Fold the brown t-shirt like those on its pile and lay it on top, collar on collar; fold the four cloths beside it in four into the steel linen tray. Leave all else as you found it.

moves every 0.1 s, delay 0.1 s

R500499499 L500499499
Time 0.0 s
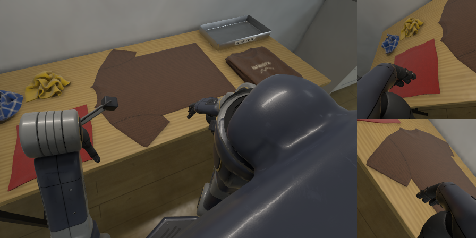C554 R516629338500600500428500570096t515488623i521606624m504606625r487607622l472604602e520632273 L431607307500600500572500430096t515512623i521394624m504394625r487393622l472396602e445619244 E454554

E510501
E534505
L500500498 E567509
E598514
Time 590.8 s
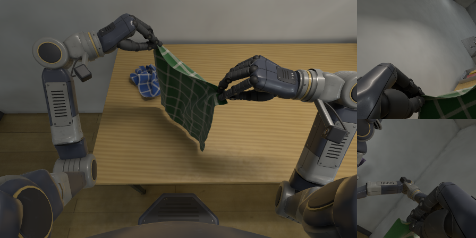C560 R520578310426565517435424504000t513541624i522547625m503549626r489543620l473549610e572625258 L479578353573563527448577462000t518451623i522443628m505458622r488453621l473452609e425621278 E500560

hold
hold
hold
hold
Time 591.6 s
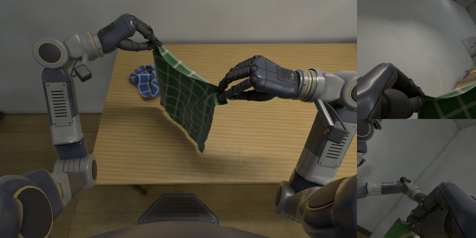C560 R520578310426565517435424504000t513541624i522547625m503549626r489543620l473549610e572625258 L479578353573563527448577462000t518451623i522443628m505458622r488453621l473452609e425621277 E500560

hold
hold
hold
hold
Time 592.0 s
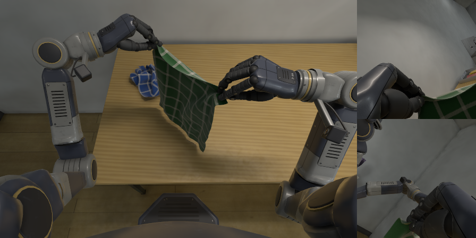C560 R520578310426565517435424504000t513541624i522547625m503549626r489543620l473549610e572625258 L479578353573563527448577462000t518451623i522442628m505458622r488453621l473452609e425621278 E500560

hold
hold
hold
hold
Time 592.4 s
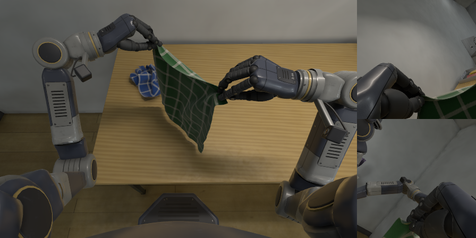C560 R520578310426565517435424504000t513541624i522547625m503549626r489543620l473549610e572625258 L479578353573563527448577462000t518451623i522443628m505458622r488453621l473452609e425621277 E500560

hold
hold
hold
hold
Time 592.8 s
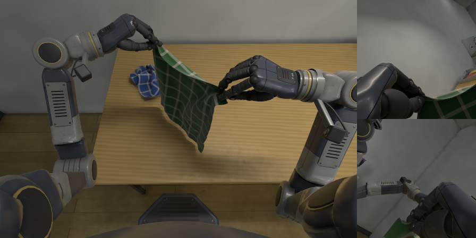C560 R520578310426565517435424504000t513541624i522547625m503549626r489543620l473549610e572625258 L479578353573563527448577462000t518451623i522443628m505458622r488453621l473452609e425621278 E500560

hold
hold
hold
hold
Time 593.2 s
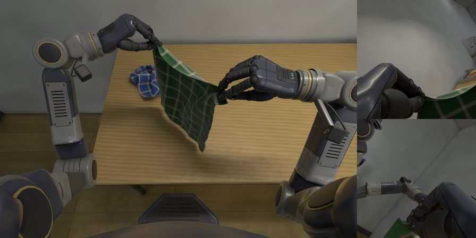C560 R520578310426565517435424504000t513541624i522547625m503549626r489543620l473549610e572625258 L479578353573563527448577462000t518451623i522442628m505458622r488453621l473452609e425621277 E500560

hold
hold
hold
hold
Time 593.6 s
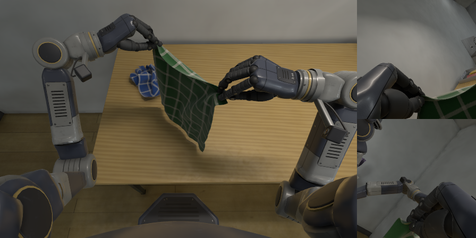C560 R520578310426565517435424504000t513541624i522547625m503549626r489543620l473549610e572625258 L479578353573563527448577462000t518451623i522442628m505458622r488453621l473452609e425621278 E500560

R500505499 L499505499
R500512499 L500511499
R500517499 L500517500
R501520500 L501520500
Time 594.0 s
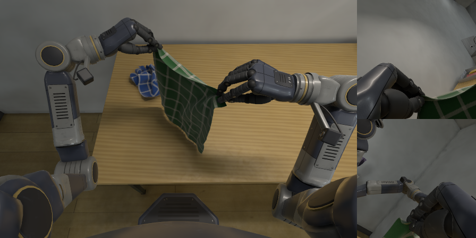C560 R520583310425565517435424504000t513541624i522547625m503549626r489543620l473549610e568627255 L479583353573563527448577462000t518451623i522442628m505458622r488453621l473452609e426623275 E500560

R504521503 L504521502
R507519506 L507519505500500501500e501502495
R513516511500500499500 L513516512
R517513516500500498500 L517513517499500501500
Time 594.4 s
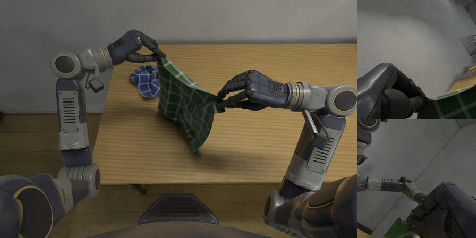C560 R524591314426565517435424504000t513541624i522547625m503549626r489543620l473549610e565628253 L482591356573563527448576461000t518451623i522442628m505458622r488453621l473452609e428624273 E500560

R518513518500500498500 L519514518499500501500
R517515516500500498500 L518515516499500502500
R516516514500500498500 L516516514499500502500
R515517513500500497500 L515516513499500501500
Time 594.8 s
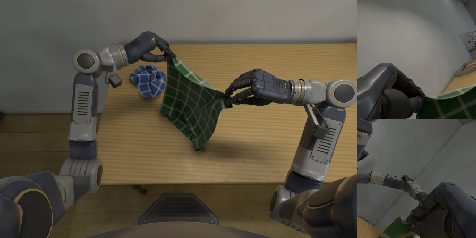C560 R531598321427567516433426504000t513541624i522547625m503549626r489543620l473549610e569626255 L489598363571566525446574460000t518451623i522442628m505458622r488453621l473452609e429622277 E500560

R514517513 L515517513499499501500
R514517513500500498500e511495504 L515517513499499501500
R515518514500500497500 L514517514499500502500
R515518514 L514517514499500502500
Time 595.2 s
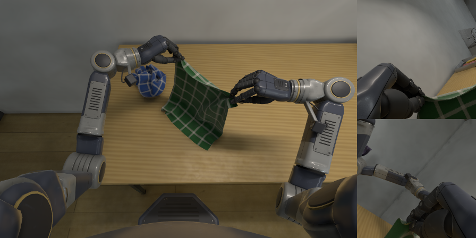C560 R538606327430569516430428504000t513541624i522547625m503549626r489543620l473549610e573624257 L496606370570567524444572459000t518451623i522442628m505458622r488453621l473452609e431621280 E500560

R514518513500500497500 L515518513498500502500
R514517513500501497500 L514518513
R514517513500501497500 L514517513499499502500
R513518513500500497500 L514517513498499502500
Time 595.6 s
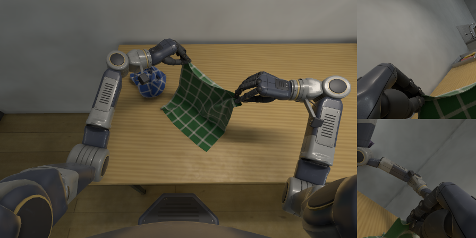C560 R544614333432572517428431504000t513542624i522547625m503549626r489543620l473549610e576622260 L503614376568570522443570457000t518450623i522443628m505458622r488453621l473452609e433619284 E500560

R513518513500500497500 L514517513
R514517514500500497500 L514518514499500502500
R514517514500500496500 L514517514498500502500
R514517513500500496500 L514516514498500502500
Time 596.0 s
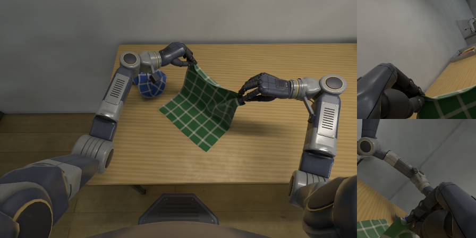C560 R551622340435575516425434504000t513542624i522547625m503549626r489543620l473549610e580619265 L509622382566572520441567455000t518450623i522442628m505458622r488453621l473452609e437615290 E500560

R514517513500500496500 L515516513498499502500
R514516514501500495500 L515516513498499502500
R513514513500500495500 L513515513499500502500
R511513511500501495500 L511513511499500502500
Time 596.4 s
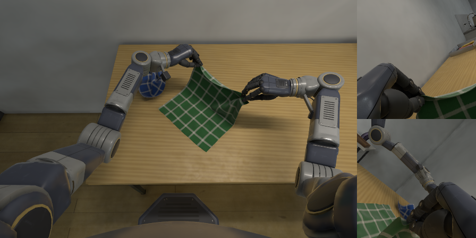C560 R557630346440578516421439504000t513542624i522547625m503549626r489543620l473549610e584615270 L516630389564575518439564453000t518450623i522442628m505458622r488453621l473452609e442610296 E500560

R508510508500501496500 L509510508499499502500
R505506505 L506506506
R502502502 L502502502
L500499500500500500500
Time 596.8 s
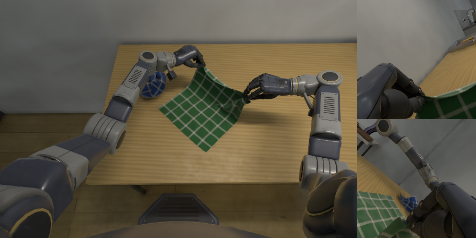C560 R560633349443580516419441505000t513542624i522548625m503549626r489543620l473549610e585613272 L519633392562576518438562452000t518450623i522442628m505458622r488453621l473452609e445607299 E500560

R499499499500500499500
L499499498
hold
hold
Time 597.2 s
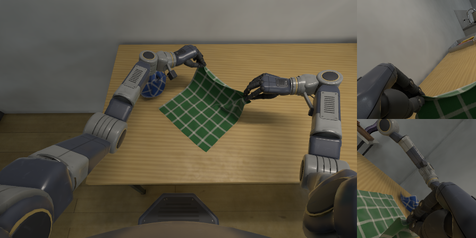C560 R560633349443581516419442505000t513542624i522548625m503549626r489543620l473549610e585613273 L519633392562576517438562452000t518450623i522442628m505458622r488453621l473452609e446607300 E500560

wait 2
R496499497500500499500 L494499497500500501500
R492499495500499498500 L490499495499500502500
R487500493500499497500 L485500493499499502500
R484501491499498496500e498505493 L481500491499499503500
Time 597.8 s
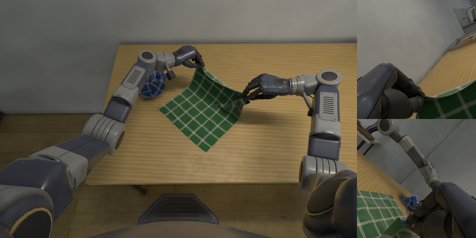C560 R558633348445582515418444504000t513542624i522548625m503549626r489543620l473549610e584615271 L516633391561578517437560451000t518450623i522442628m505458622r488453621l473452609e443609298 E500560

R482502488499498495500e497506492 L479502489499499504500e483509491
R481502487499498494500e494507492 L478503488499498504500e483508490
R480504486499498494500e492507492 L478504487499498504500
R481504486498498495500 L479505487499499504500
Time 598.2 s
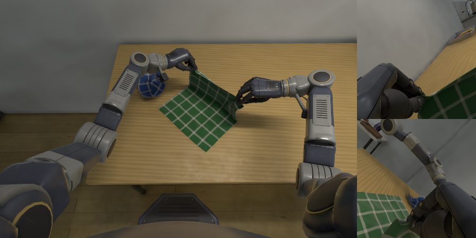C560 R551635343451586513413450503000t513542624i522548625m503549626r489543620l473549610e582618267 L507635386556581517435556449000t518450623i522442628m505458622r488453621l473452609e436613292 E500560

R481506485499499494500 L481506487498499504500
R482508484500499493500 L482507486496500505500
R482510483500500492500 L482509485496500505500
R483511483499500492500 L483511484496500505500
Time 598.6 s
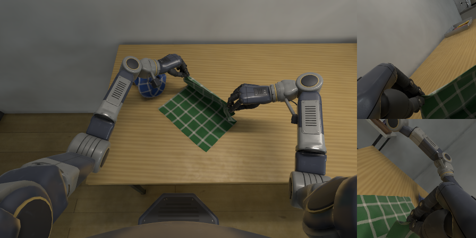C560 R543638337459591511409459501000t513542624i522548625m503550626r489543620l473549610e577622261 L499638381550585514432549446000t518450623i522442628m505458622r488453621l473452609e432616287 E500560

R483512482499500492500 L484512484495500505500
R483512483500500492500 L484512484495500504500
R483513484500500492500 L484513485495500505500
R483513484500500492500 L484514486495500505500
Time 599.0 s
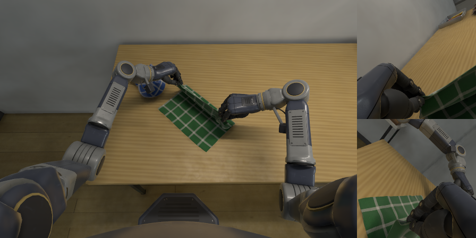C560 R536644330471595510404470502000t513543624i522548625m503550626r489543620l473549610e570626255 L492644373544589509429541443000t518450623i522442628m505458622r488453621l473452609e429619282 E500560

R484514484500500492500 L485514486495500505500
R485515485500500492500 L485515486495500505500
R485515485500500492500 L486515487495500506500
R485515486500500492500 L487515488495500506500
